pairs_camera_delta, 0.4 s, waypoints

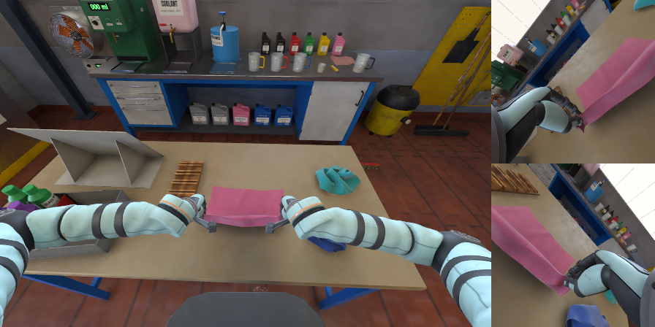R 122 165 580, 0 70 72, 2 -72 69, 0, tips 16 39 102, 19 47 105, 7 42 103. L -138 161 582, 0 69 72, -2 72 -69, 0, tips 14 -37 103, 18 -48 105, 2 -41 103. Base. Head 0 45. Camera 1498, 0 -69 -72

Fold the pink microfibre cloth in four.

R: position x=+3 y=-20 z=+11 rotation rx=-1.6 ry=+0.0 rz=+0.0 thumb thumb_x=+1 thumb_y=+28 thumb_z=-18 index index_x=-3 index_y=-24 index_z=-13 middle middle_x=-2 middle_y=-7 middle_z=-5 | L: position x=+4 y=-21 z=+12 rotation rx=-2.0 ry=+0.2 rz=+0.2 thumb thumb_x=+4 thumb_y=-33 thumb_z=-21 index index_x=-2 index_y=+26 index_z=-14 middle middle_x=+2 middle_y=+7 middle_z=-4 | base forward=+0 left=+0 turn_left=+0.0
